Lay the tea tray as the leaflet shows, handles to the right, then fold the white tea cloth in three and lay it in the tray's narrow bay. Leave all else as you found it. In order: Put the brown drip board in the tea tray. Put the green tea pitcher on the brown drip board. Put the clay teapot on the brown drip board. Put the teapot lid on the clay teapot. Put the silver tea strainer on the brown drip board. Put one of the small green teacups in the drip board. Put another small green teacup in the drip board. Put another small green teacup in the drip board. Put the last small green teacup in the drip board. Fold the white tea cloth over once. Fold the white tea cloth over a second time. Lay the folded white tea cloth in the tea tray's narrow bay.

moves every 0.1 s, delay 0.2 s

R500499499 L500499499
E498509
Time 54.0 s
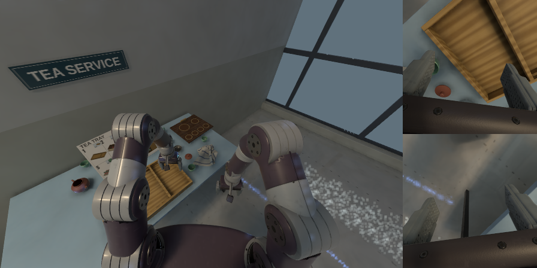C544 R531679321500600499400500507094e536556297 L454675356500600501400500507094e453562314 E503543

E492529
E487550
E486555
E490541
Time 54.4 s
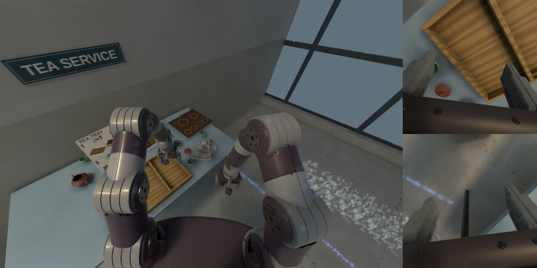C548 R530677322500600499400500505094e535555299 L452673356500600500400500505094e451560314 E503547

hold
hold
hold
hold
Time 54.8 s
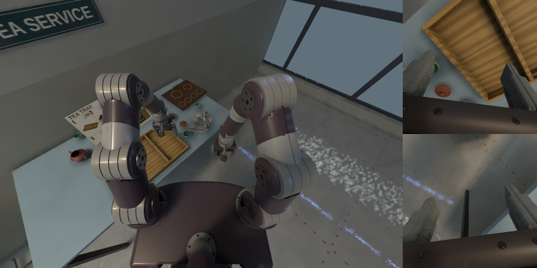C557 R526674326500600499400500501094e532551302 L446669356500600500400500501094e448557314 E500557

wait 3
R500494499e500495501 L501494499e500495500
R500486499e500487501 L501486499e500487500
R501479499e500480499 L500478499e500480500
R501475499e501477498 L500474499e500477499
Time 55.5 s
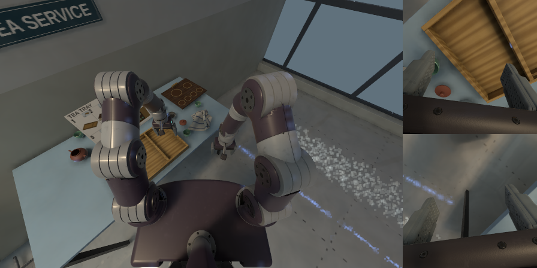C558 R526673326500600499400500501094e532549302 L446669356500600500400500501094e448555313 E500557

R500474499e501476498 L500474499e500477499
R500478499e500479501 L500478499e500479501
R500486499e499485505 L500486499e500484504
L500494499
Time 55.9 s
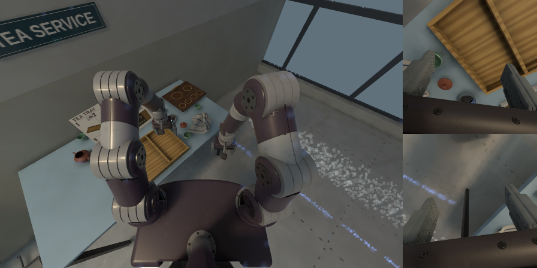C558 R526672326500600499400500501094e532550301 L446668356500600501400500501094e448556313 E500557

hold
hold
hold
hold
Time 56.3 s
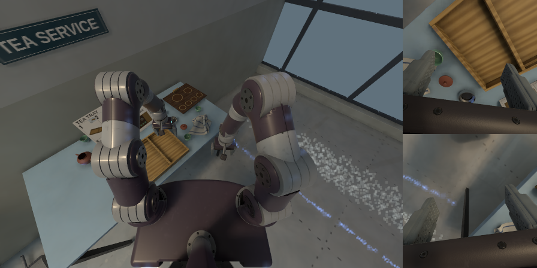C558 R526674326500600499400500501094e532551303 L446670356500600500400500500094e448557314 E500557

R511499506500495500497 L490500492500496500500
R523500515500490500490 L478501484500492500500
R534501523500484500500 L466502475500488500500
R543502529501479500494 L457502468500485500500
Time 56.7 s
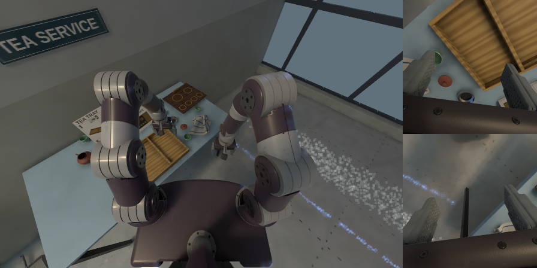C558 R527674327500600499400500498091e533551303 L444669355500600500400500498094e447556313 E500557

R548502531501477499500 L452503465500483500500
R550502532501477499493 L450503464500482501500
R550502533501477499500 L450503464499482501500
R550502533501476499493 L450503465499482501500
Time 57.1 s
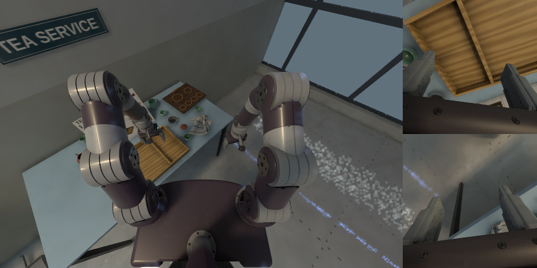C558 R544675339499600499405499470078e544554309 L427671343501600501403501477094e436554308 E500557

R551503533501476498500 L451504464499483501500
R550503533501477498494 L451504464499483501500
R550502533501477499500 L451504465499482501500
R550502533501476499493 L454506467499482501500
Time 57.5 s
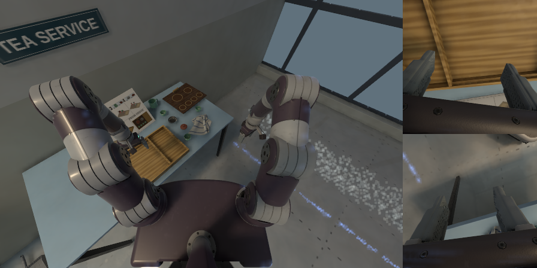C558 R565676353499600499421499439064e557561315 L405673328501600501412501453094e422554301 E500557

R550503533501476499500 L469515477499486501500
R549506532501476499496 L486521489500489501500
R543520528501473499500 L496515497
R534535522501471499500
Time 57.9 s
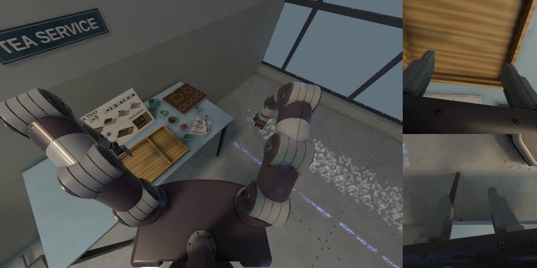C558 R589678369499600499450499413047e571575323 L387678315501600500427501431094e408559295 E500557

R520547513501473499500 L501500499499500501500
R509552504502476499500
R502545500502481498500
R500533499502486499500
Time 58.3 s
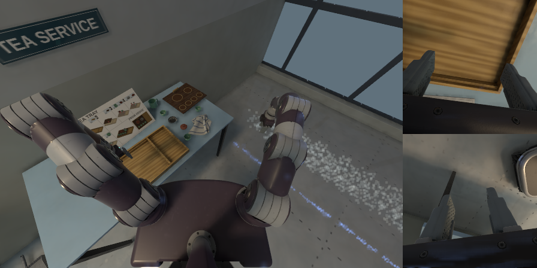C558 R600694377499600499488499401047e577596328 L386681315500600500430500429094e407560295 E500557

R499517500501492499500
hold
hold
hold
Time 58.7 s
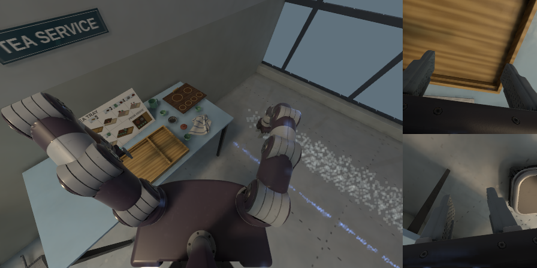C558 R600706377500600500505500400047e578603329 L386681315500600500430500429094e407560296 E500557

hold
hold
R500498498 L500499498
hold
L500499498
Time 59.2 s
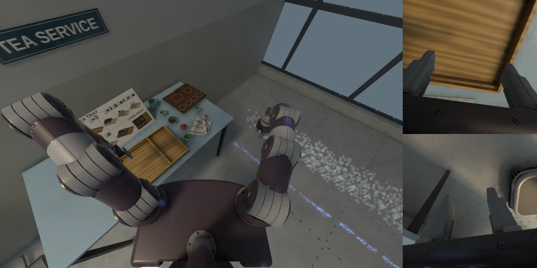C558 R600706377500600500505500400047e577603329 L386681315500600500430500429094e407560296 E500557

hold
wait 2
B504500503
L500499499 B510499510
B518498517
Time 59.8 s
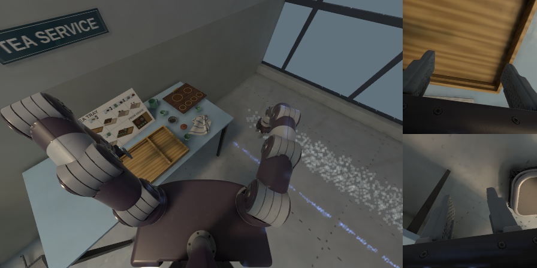C558 R600706377500600500505500400047e577603329 L386681314500600500430500429094e407560295 E500557

B526498523
B533498530
B539497536
B545497542
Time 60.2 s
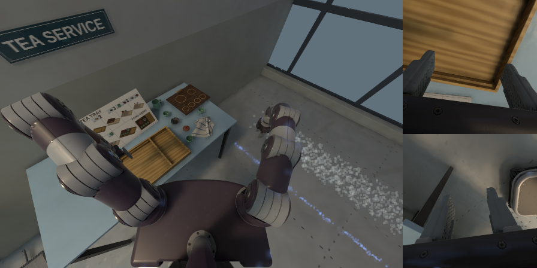C558 R600706378500600500505500400047e577603331 L386681315500600500430500429094e407560297 E500557

B551497547
B555497551
B559497554
B562497557
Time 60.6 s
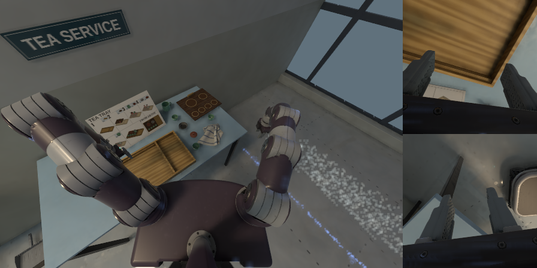C558 R600706378500600500505500400047e576603335 L386681315500600500430500429094e406560298 E500557

B565497559
B566497560
B566497561
B565497561
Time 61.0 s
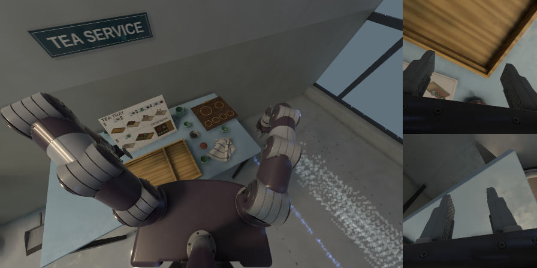C558 R600706377500600500505500400047e577603330 L386681315500600500430500429094e407560296 E500557

B564497559
B562497557
B559497554
B555497550
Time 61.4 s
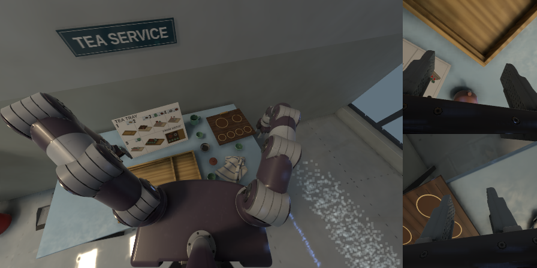C558 R600706377500600500505500400047e576603334 L386681314500600500430500429094e406560297 E500557

B550497546
B544497541
B538497535
B531497529
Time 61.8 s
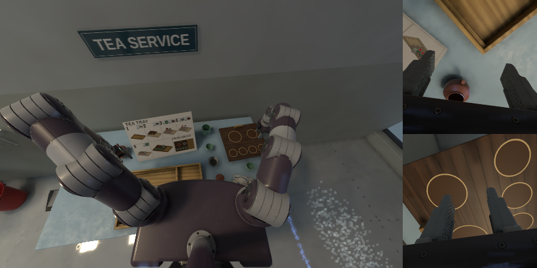C558 R600706376500600500505500400047e577603328 L386681314500600500430500429094e407560294 E500557

B524498523
B517499516
B510499508
hold
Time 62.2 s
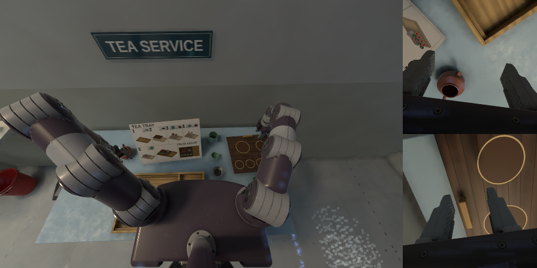C558 R600706376500600500505500400047e577602328 L386681314500600500430500429094e407560294 E500557

hold
hold
hold
hold
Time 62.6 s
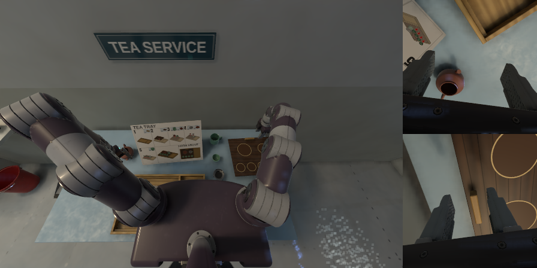C558 R600706377500600500505500400047e577603329 L386681314500600500430500429094e407560295 E500557

R500500500
hold
hold
hold
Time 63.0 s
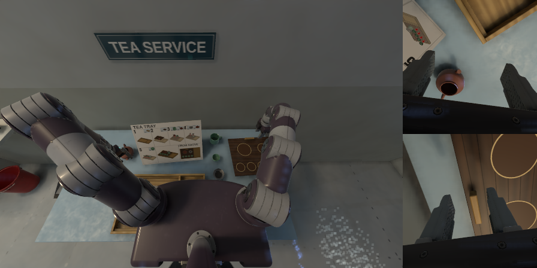C558 R600706377500600500505500400047e577603329 L386681314500600500430500429094e407560295 E500557

hold
R495500501
R490500504
R489500504500499500500
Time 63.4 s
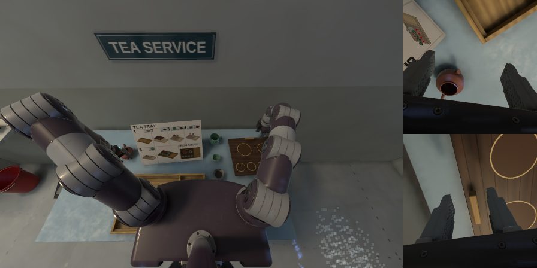C558 R600706377500600500505500400047e577603330 L386681314500600500430500429094e407560296 E500557

R490500504
R493500502
hold
hold
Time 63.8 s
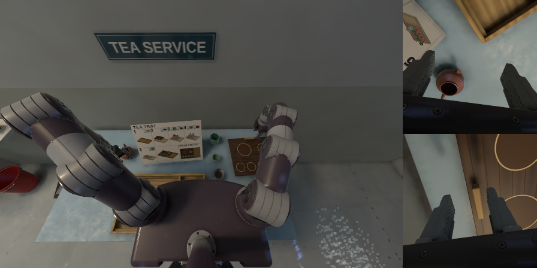C558 R596706379500600500506500400047e575603331 L386681314500600500430500429094e407560295 E500557

hold
R494504496500500500497
R488510494500500500493
R484514493
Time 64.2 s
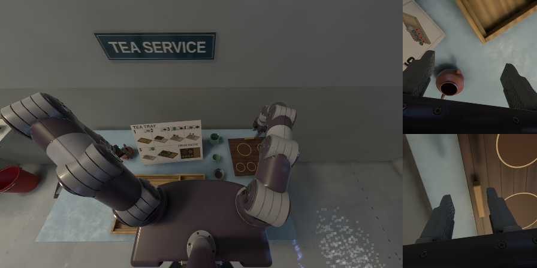C558 R595707379500600500506500400047e574603331 L386681314500600500430500429094e407560295 E500557

R483517492
R488518493
R493519496
R497518499
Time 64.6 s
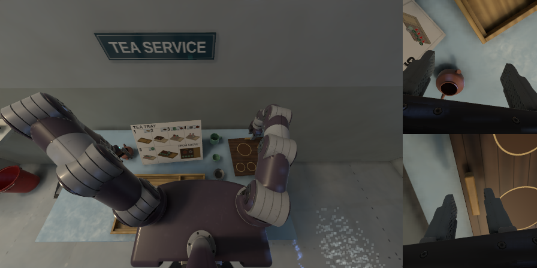C558 R589714376500600500506500400040e572605332 L386681314500600500430500429094e408560295 E500557

R499516499
R500508499
R500502498
hold
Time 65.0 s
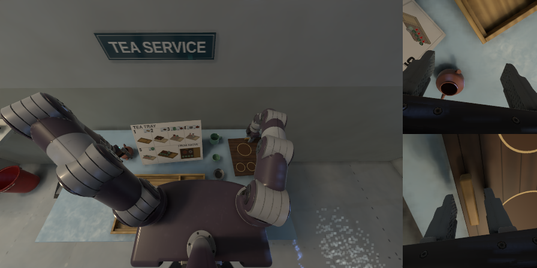C558 R587721376500600500506500400040e571612332 L386681314500600500430500429094e407560295 E500557

hold
hold
R501499500500501500460
hold
R500499499
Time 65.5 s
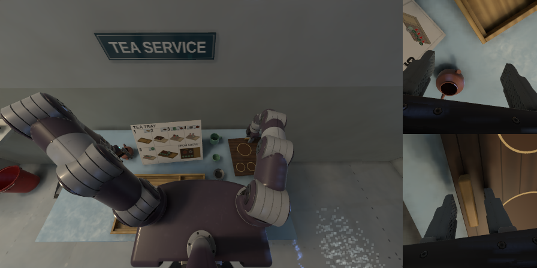C558 R587721376500600500506500400040e571612332 L386681314500600500430500429094e408560296 E500557

hold
hold
hold
R500487499
R500475499
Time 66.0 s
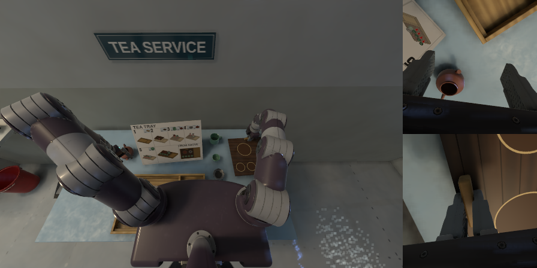C558 R587721376500600500506500400014e571612332 L386681314500600500430500429094e407560295 E500557

R500462499
R500457497
R500459498
R500468499
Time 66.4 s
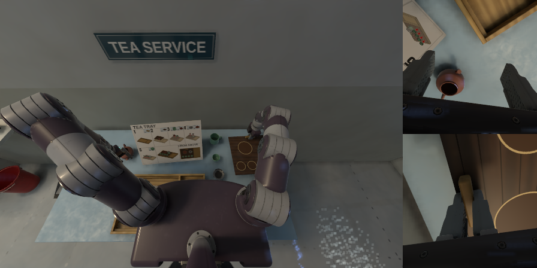C558 R587713376500600502505502400014e571603331 L386681314500600500430500429094e407560295 E500557

R500481499
hold
hold
hold
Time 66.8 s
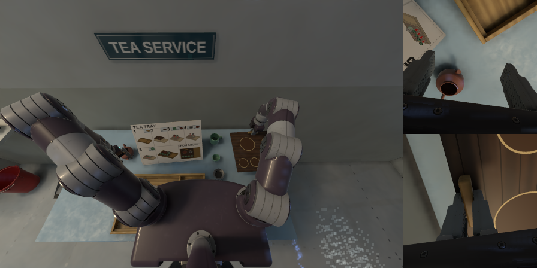C558 R587700376500600501505501400014e570593330 L386681314500600500430500429094e407560296 E500557

R500497498498500500500
B497503500
B491509500
R498497497498500500500 B485516501
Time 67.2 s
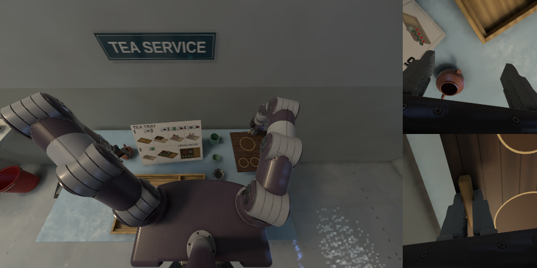C558 R587700376500600501505501400014e570592330 L386681314500600500430500429094e407560295 E500557

B479522501
R497495496498500499500 B473528501
B467534501
B463539501
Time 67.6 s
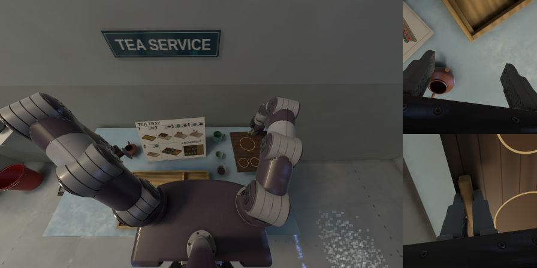C558 R587700375500600500505500400014e571592330 L386681313500600500430500429094e408560296 E500557

B459543502
B456546502
R498497498 B454548502
B452549502
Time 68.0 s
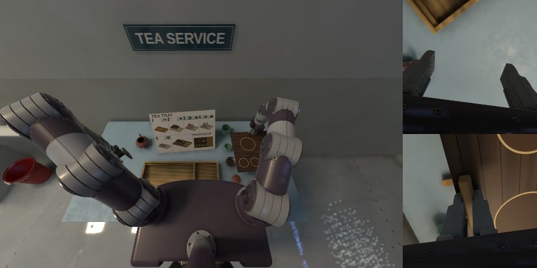C558 R587700375500600500505500400014e572593331 L386681314500600500430500429094e409560297 E500557

B451550502
B451551502
B452550502
B454547501
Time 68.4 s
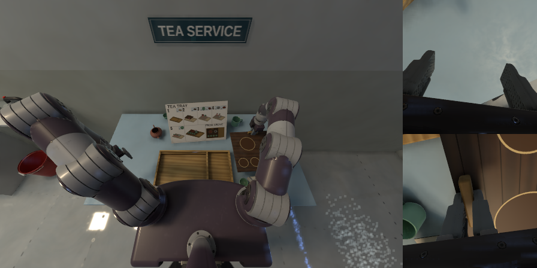C558 R587700376500600500505500400014e570593330 L386681314500600500430500429094e407560295 E500557

B457545501
B461541502
B465537502
B470532501
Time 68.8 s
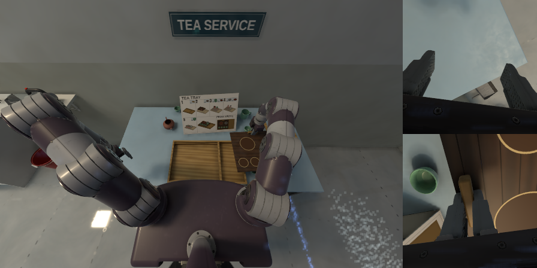C558 R587700376500600500505500400014e573593333 L386681315500600500430500429094e410560298 E500557

B475526500
B480520501
B487513501
B494507500
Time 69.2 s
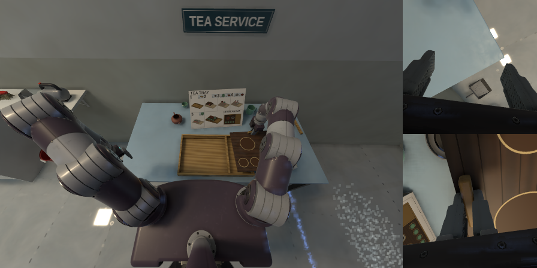C558 R588700376500600500505500400014e572593332 L387681315500600500430500429094e410560297 E500557

hold
hold
hold
hold
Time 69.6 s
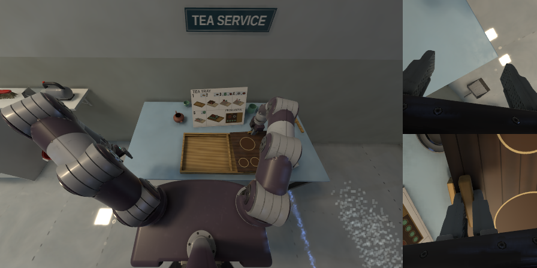C558 R587700376500600500505500400014e570593330 L386681314500600500430500429094e407560295 E500557

hold
R499497497498500500500
hold
hold
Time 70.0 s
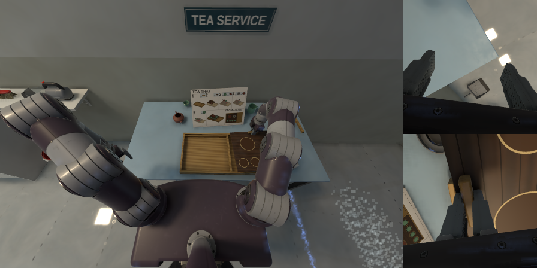C558 R587700376500600500505500400014e570593330 L386681314500600500430500429094e407560295 E500557

hold
R498498499
R488498499
R475499499
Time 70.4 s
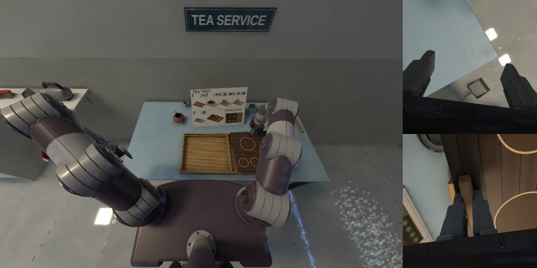C558 R587700376500600500505500400014e570593330 L386681314500600500430500429094e407560295 E500557

R459500499498501500500
R447500499
R442501498498501500500
R442500500
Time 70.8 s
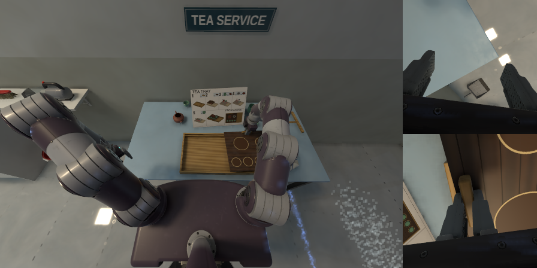C558 R574701377500600500504500400014e564592331 L386681314500600500430500429094e407560295 E500557

R442501499498500501500
R442501500498500501500
R441501499
R441501499498500500500
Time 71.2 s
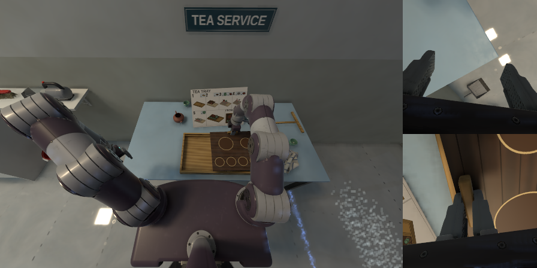C558 R549702377500600500502500400014e549590333 L386681314500600500430500429094e408560295 E500557

R442501500498501500500
R442501500
R443501500499500501500
R446502499499500501500
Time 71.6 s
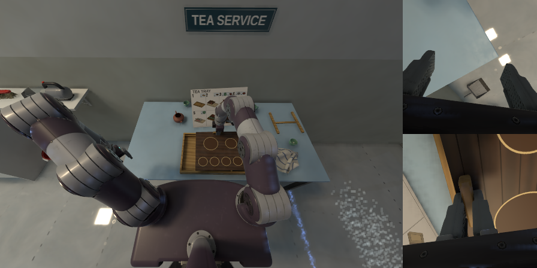C558 R524704378501600500500500400014e533593333 L386681314500600500430500429094e408560295 E500557

R461507499
R478511499499500501500
R491507499499500501500
hold
